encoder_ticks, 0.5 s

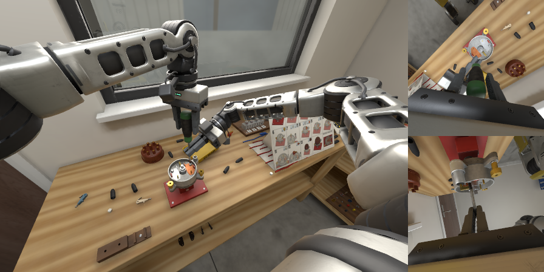R joints 95 56 -117 91 -14 59 78, 436 -141 181, -14 89 -43, -99 -15 0, 6. L joints 105 -17 -86 52 -78 98 -164, 436 -144 280, 0 0 -100, 81 59 0, 46. Torso joints 479. Base. Head -27 38. Camera 118 -39 505, 70 -35 -62, -45 -89 0
3131,2682,718,3079,1891,2720,2933,6,3238,1856,1064,2636,1155,3164,184,46,479,0,0,2048,1745,2480

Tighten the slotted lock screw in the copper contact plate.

3131,2682,718,3080,1890,2720,2933,7,3247,1857,1050,2637,1172,3156,556,46,480,0,0,2048,1745,2480
